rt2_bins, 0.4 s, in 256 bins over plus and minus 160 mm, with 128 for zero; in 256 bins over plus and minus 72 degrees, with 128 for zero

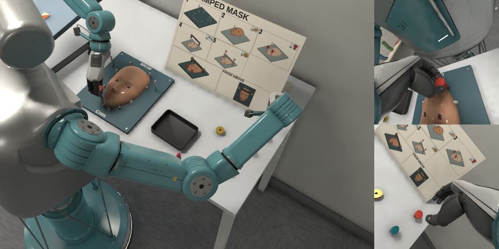R 588 -434 113, 0 0 -100, 87 50 0, 44, tips 15 17 124, 24 76 125, 6 76 125. L 295 48 70, 1 0 -100, 77 64 1, 18, tips 15 -30 124, 24 -64 125, 6 -63 125. Base. Camera -86 -738 1154, 38 38 -84, 72 -70 2

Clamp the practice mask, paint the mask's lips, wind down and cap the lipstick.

0 128 128 128 128 128 128 139 128 128 128 128 128 128 128 128 128 129 128 119 128 128 128 245 128 128 128 128 128 128 128 128 128 128 128 128
